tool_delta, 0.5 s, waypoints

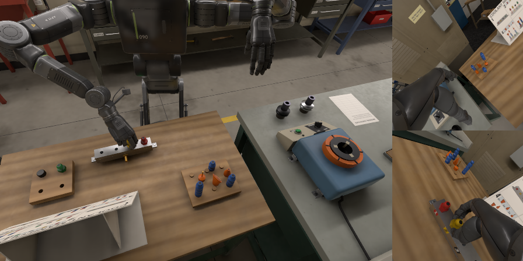R -233 738 513, 0 100 1, 73 1 -68, 20, tips 14 28 124, 24 63 125, 6 65 125, -10 43 56, -22 42 51. L 210 418 647, 0 100 0, -7 0 100, 96, tips 15 12 123, 21 -106 124, 4 -106 125, -13 -107 122, -28 -104 102. Base. Camera 1640, 4 78 62, 100 -6 0

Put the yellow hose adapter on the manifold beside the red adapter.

R500501501500499621484t504523493i498489496m499488496r500500500l501499501 L500500500
